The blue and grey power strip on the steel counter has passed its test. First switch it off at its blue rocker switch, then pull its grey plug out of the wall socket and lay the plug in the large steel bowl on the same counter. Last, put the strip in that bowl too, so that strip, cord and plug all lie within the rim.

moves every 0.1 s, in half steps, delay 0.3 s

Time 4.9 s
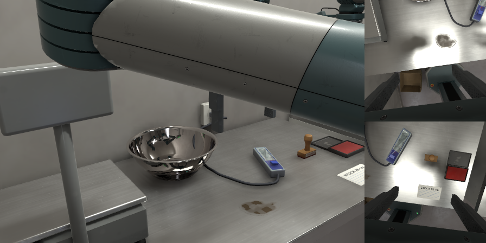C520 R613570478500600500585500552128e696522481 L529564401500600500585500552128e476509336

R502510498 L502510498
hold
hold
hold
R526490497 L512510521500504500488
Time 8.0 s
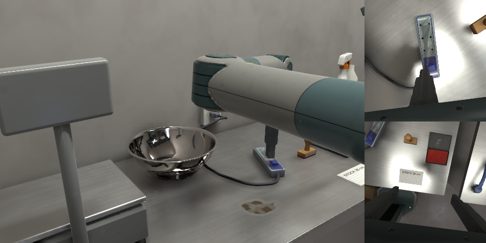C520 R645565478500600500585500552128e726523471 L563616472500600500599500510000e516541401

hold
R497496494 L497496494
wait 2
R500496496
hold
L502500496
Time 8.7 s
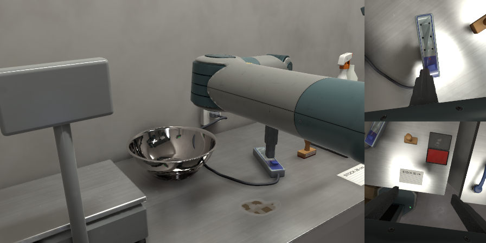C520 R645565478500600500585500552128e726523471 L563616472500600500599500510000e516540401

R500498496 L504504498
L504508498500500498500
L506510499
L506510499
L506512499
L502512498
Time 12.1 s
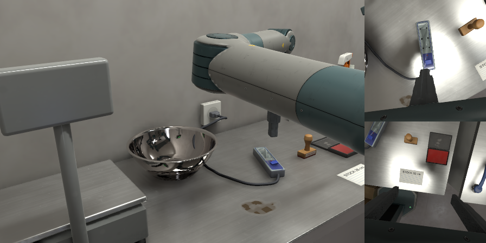C520 R645565478500600500585500552128e726523471 L564599472500600500599500510000e516531401

L464432578535484512511
L459428587540482514500
L457434593542480514509
L455446595544480514500
L453462595544480514508
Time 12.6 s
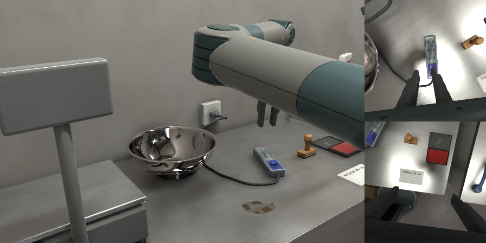C520 R645565478500600500585500552128e726523471 L559590483494599516598503518028e517525400

L452480597544480516500
L450494598544480516508
L448508600544480516500
L450514602544480514508
L450518602544480514500
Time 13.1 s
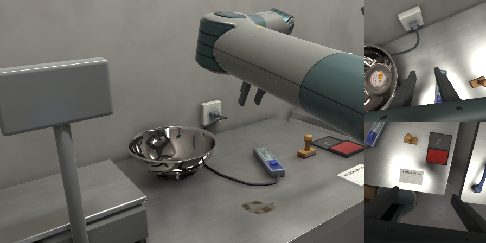C520 R645565478500600500585500552128e726523471 L549581504480588542594505534053e520523402

L450522598542480514503
L453538589535484512500
L458556579529488511500
L466562558
L476558537
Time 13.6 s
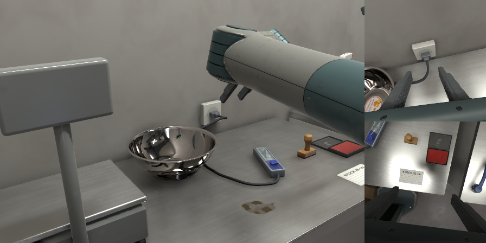C520 R645565478500600500585500552128e726523471 L538585526463570562587502549064e528531408

L486538518
hold
hold
L500500496
hold
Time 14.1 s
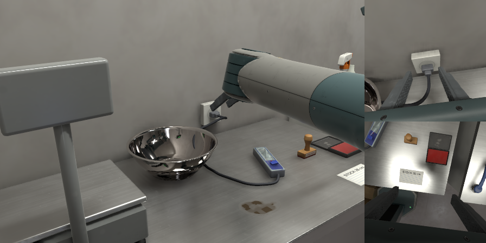C520 R645565478500600500585500552128e726523471 L532596537458562566585500553064e534541411

hold
hold
L498508504502500500500
L495520513504500502497
L492534521506500501500
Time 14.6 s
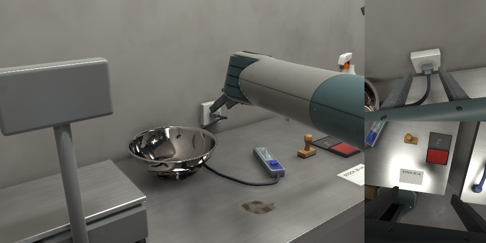C520 R645565478500600500585500552128e726523471 L532597537458562567585500553064e534541411

L491538527506500503500
L487536527
L487528526502500502497
L486518520
L489510513
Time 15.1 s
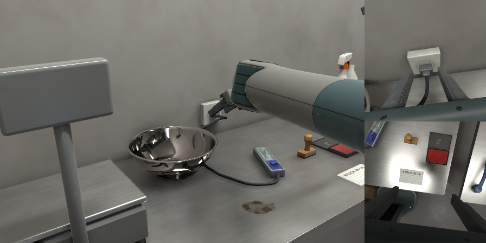C520 R645565478500600500585500552128e726523471 L531603542458559568585500553061e540547414

hold
L496502498
hold
L499498494502500500460
L501496494502500500460
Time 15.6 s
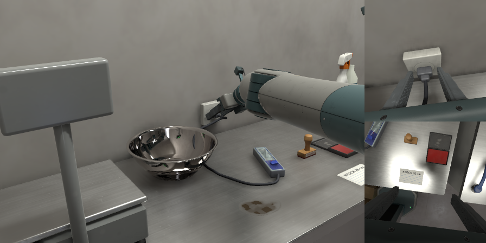C520 R645565478500600500585500552128e726523471 L529607546457559569585500553058e546551416

L501496494500500500460
L499496494500500500490
L499496494500500500490
L499496494500500500490
hold
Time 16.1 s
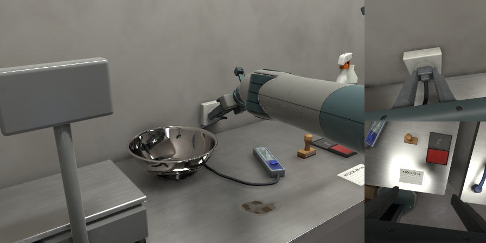C520 R645565478500600500585500552128e726523471 L529607546457559569585500553035e546551416

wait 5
L501496494
hold
hold
L505494487
L508494481
L511494475
L519494466
L525494453
L532492444
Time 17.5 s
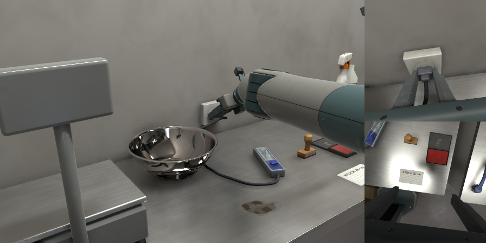C520 R645565478500600500585500552128e726523471 L529607546457559569585500553035e544550415

L533476450493498495500
L536462456487494489500
L546438455478488482500
L557420446474486479500
L564404439469484477500
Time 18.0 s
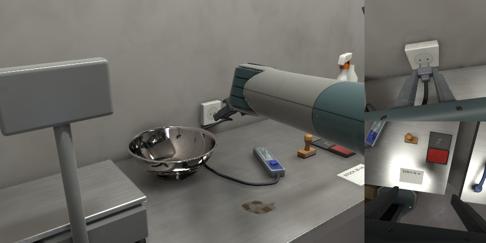C520 R646564477500600500585500552128e726523471 L535604537458560568585499553035e536545412

L567400433469484475500
L563404431467482475500
L555410430467482473500
L539424428465482473500
L523436427467482473500
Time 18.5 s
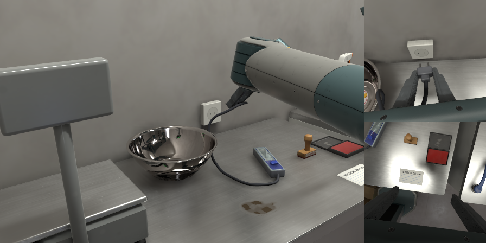C520 R645565478500600500585500552128e726523471 L547587526463578551578497562035e540530413

L501454428473476475500
L481468430479468476500
L459486432486462479500
L445500435490458479500
L429516435492458481500
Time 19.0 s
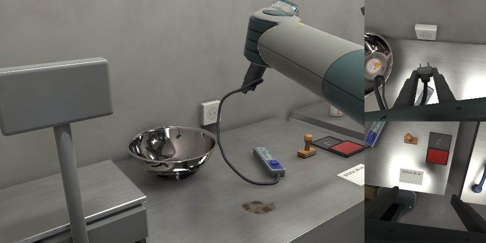C520 R645565478500600500585500552128e726523471 L553573512473592527568498573035e543521413

L415526434492458481500
L405534433492458481500
L401536434492458481500
L401538434492458481500
L401538436492460481500
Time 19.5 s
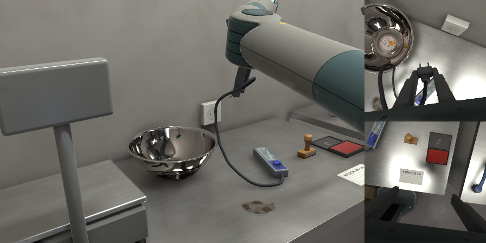C520 R645565478500600500585500552128e726523471 L539576499481597514543495590035e528523407

L401538436492460481500
L401538436492458481500
L401538436492458481500
L401536436492458481500
L401538436490458481500
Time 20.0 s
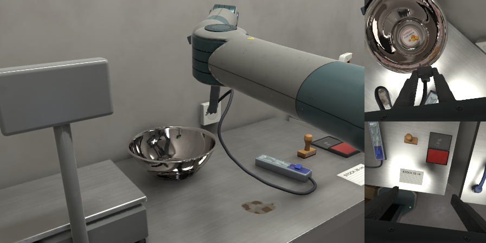C520 R645565478500600500585500552128e726523471 L518584486493600504513497599035e512529398

L405536437492460483500
L420530448493466487500
L440522460495476490500
L465510475497486494500
hold
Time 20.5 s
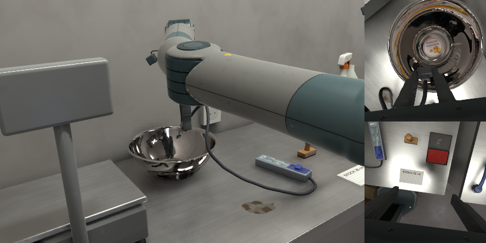C520 R645565478500600500585500552128e726523471 L497593474506600498482503598035e502535389

hold
L500498496
hold
L500498496500500498500
hold
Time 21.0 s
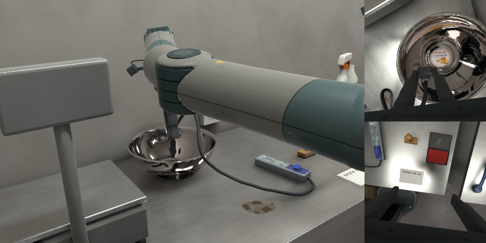C520 R645565478500600500585500552128e726523471 L491595470509600497474505596035e500536388

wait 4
L502500496
hold
hold
L502498496
hold
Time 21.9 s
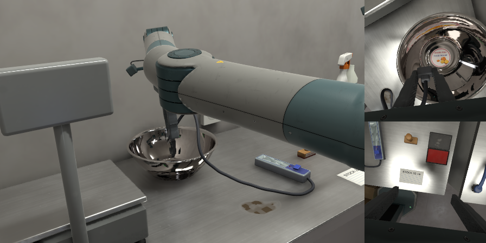C520 R645565478500600500585500552128e726523471 L491595470510599497474505596035e501536388

hold
L500522496
L500548496
L500582496
L500598496
L499596494
L499582494
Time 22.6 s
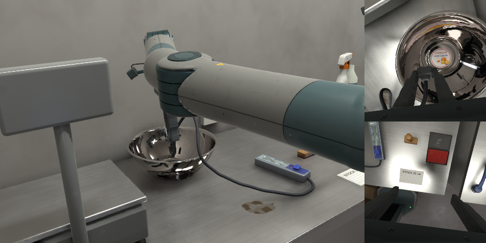C520 R645565478500600500585500552128e726523471 L491600470510599497474506596035e500540388

L501558494502498500500
L502540496502498500514
hold
L502508496500500500500
hold
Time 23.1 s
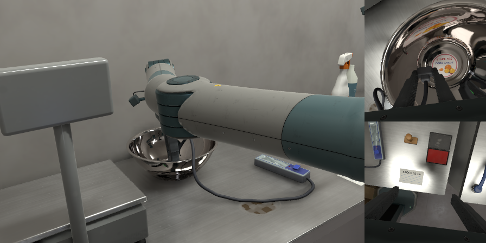C520 R645565478500600500585500552128e726523471 L491618470510599497473505596035e500549387

hold
hold
hold
hold
hold
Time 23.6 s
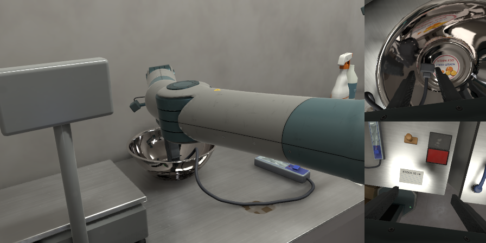C520 R645565478500600500585500552128e726523471 L491620470510599497473505596049e500550387

hold
L498476498
L496450498
L496418498
L498396496
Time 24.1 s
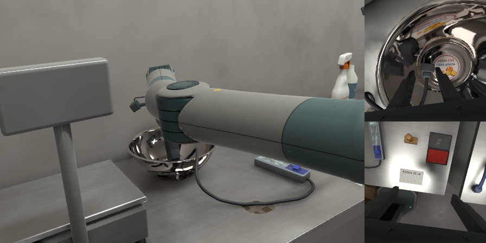C520 R645565478500600500585500552128e726523471 L491620470510599497473505596049e500550387

L500376496
L512368497500502500504
L546386497500516502500
L586416497502534502506
L621454500502546504500
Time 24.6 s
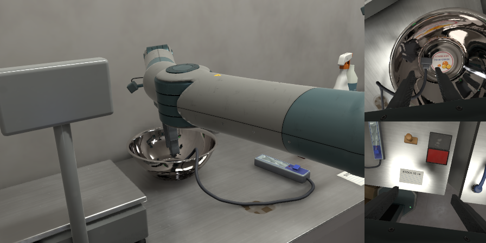C520 R645565478500600500585500552128e726523471 L490601470510599498473505596049e500538388

L635478500504552504504e514504517
L643494501504554504500
L645498499504554502505
L647498501502554502500
L645498501502556502504
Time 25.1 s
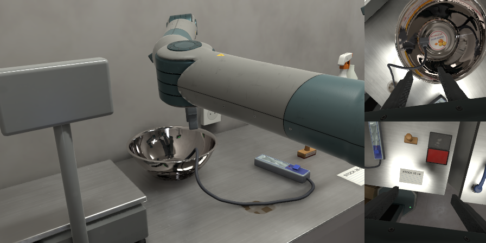C520 R645565478500600500585500552128e726523471 L511587471507600497500503600060e501534388

L645498501502556502500
L645496501504554502504
L645496501504554502500
L643498501504554502503
L637504500500552498500
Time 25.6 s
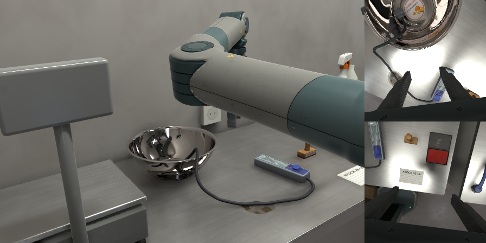C520 R645565478500600500585500552128e726523471 L542587472503600498540501592073e510534396

L624514497493546491500
L592530491475532474500
L557544484460516460500e560548536
Re498500502 L526542483457506456500e549540529
L513534487464500463500e542534522
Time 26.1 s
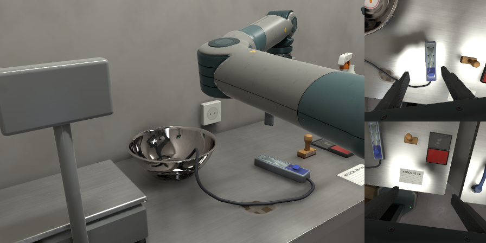C520 R645565478500600500585500552128e726523471 L571588473504600496571500571076e524536406

L505518489480500478500e530520517
hold
L501500494498500498500
hold
hold
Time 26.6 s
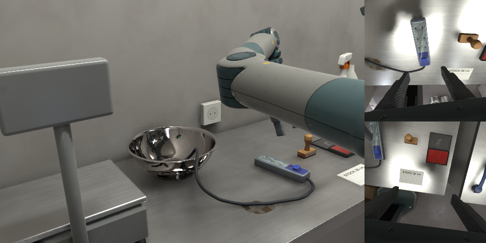C520 R645565478500600500585500552128e726523471 L576596471527592471574500567076e530542410

hold
hold
hold
L498498498
hold
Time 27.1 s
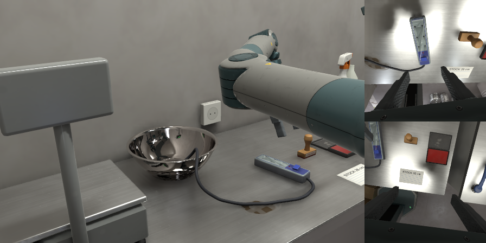C520 R645565478500600500585500552128e726523471 L577596471527591470574500568076e531542410

hold
hold
hold
L496520496500500500497
L494544497500502500500
L494576497
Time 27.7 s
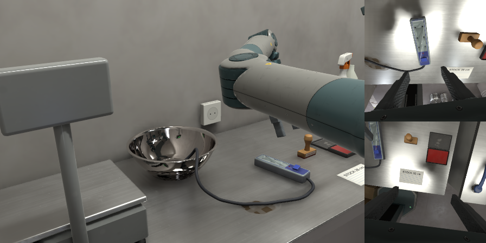C520 R645565478500600500585500552128e726523471 L576596471527591470574500568076e531542410

L496594498
L498604498
L500602496
L500586496
L500566496
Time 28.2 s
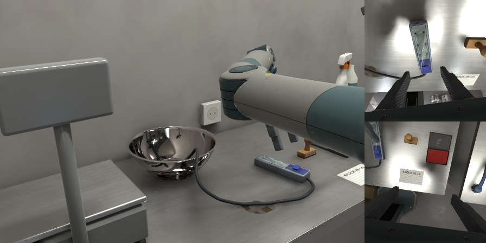C520 R645565478500600500585500552128e726523471 L575612471527591470574500567073e531551410

L500546496
L500532496
hold
hold
L500500496
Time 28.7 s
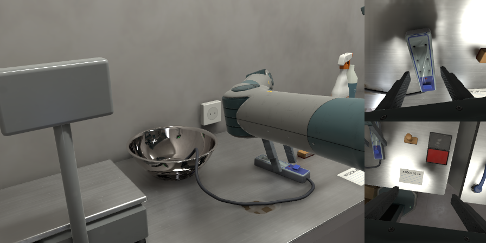C520 R645565478500600500585500552128e726523471 L575626471527591470574500567073e533559409

L500498496500500500460
L500498496500500500460
L500498496500500500460
L500498496500500500490
L500498496500500500490
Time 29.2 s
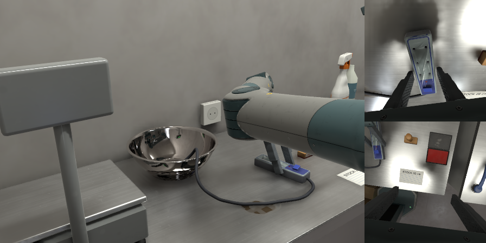C520 R645565478500600500585500552128e726523471 L575627471527591470574500567045e533559409

L500498496500500500490
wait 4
L500472496
L500442498500498500500
L500406498502492500500
L500384498500488500500
L500372496500486498500
L496368498500484498500
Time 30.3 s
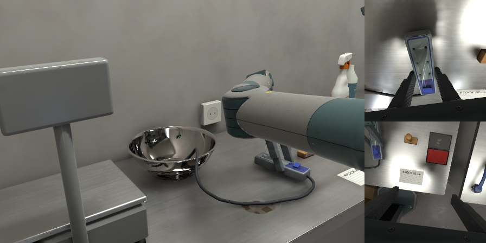C520 R645565478500600500585500552128e726523471 L575622471527591470574500568046e531555409

L476376500500476500500
L452388503502468500500
L420418504504458498500
L394444507506450497500
L378464508506446497500
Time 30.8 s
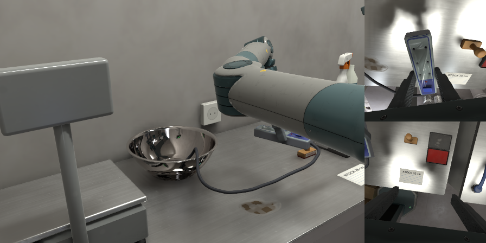C520 R645565478500600500585500552128e726523471 L574596472531592475564500577046e525542407

L374472511506444497500
L374476511508446499500
L372478511508446501500
L370478509508446501500
L370478509508446499500
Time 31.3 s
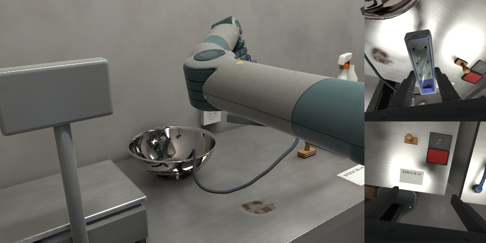C520 R645565478500600500585500552128e726523471 L550586474539592492531495595046e508538395

L368476509508446499500
L368476511508446499500
L368476509506446499500
L368476509506448499500
L368476509508446499500
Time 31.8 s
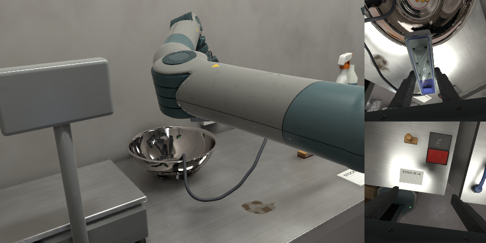C520 R645565478500600500585500552128e726523471 L523581477539591513492490599046e497537384

L366478510508446499500
L366478508508446499500
L370478507508448499500
L390480505506456501500
L418484504504466502500
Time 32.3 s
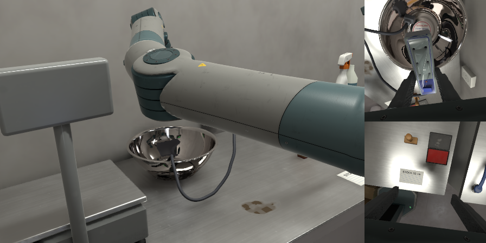C520 R645565478500600500585500552128e726523471 L495577480531590531453486587046e491534377

L452488501502480502500
hold
hold
L500498496
hold
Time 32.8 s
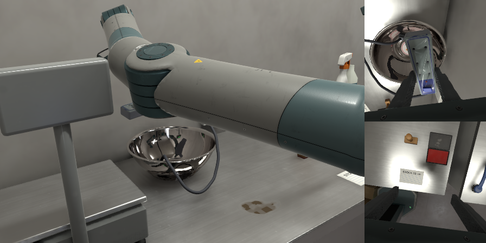C520 R645565478500600500585500552128e726523471 L475574482521589541432483571046e490532375

hold
L496516498500498516500
L488536501497496534500
L480558504496492555500e490502485
L475570507495490569500
L471576507494490577500
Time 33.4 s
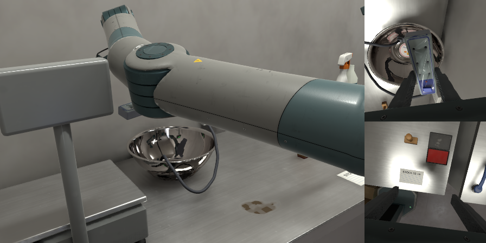C520 R645565478500600500585500552128e726523471 L474577482513590541432478570046e489533374

L471576507494490579500
L474570503494488579500
L480562498497482573500
L487540493509466553500
L495516488525448530500
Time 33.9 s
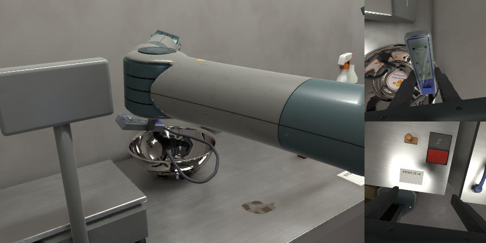C520 R645565478500600500585500552128e726523471 L468593484461585535447448567046e490534374

L500500482535434512500
L504496478541430506500
L506494475541428504500
L507494473541428504500
L509502473541428504500
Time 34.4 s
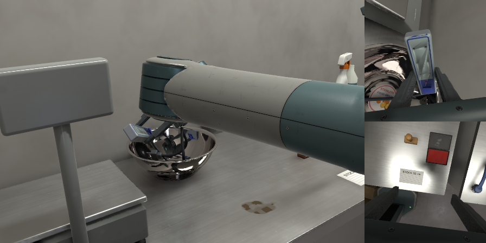C520 R645565478500600500585500552128e726523471 L466598482431568525442427536046e495539382

L511508473541428506500
L513510473541428506500
L515508474541430504500e558518552
L520506480546434501500e551508545
L527508485552438497500e537512530
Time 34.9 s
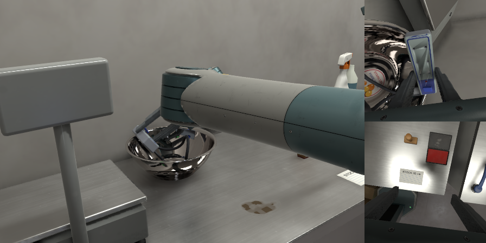C520 R645565478500600500585500552128e726523471 L469599477421561504440423480046e504545391

L533516491557444492500e522520518
L538524496563448489500e509514507
L541524504565452489500e502512500
L543524508567452487500e498516496
L543520510567452487500
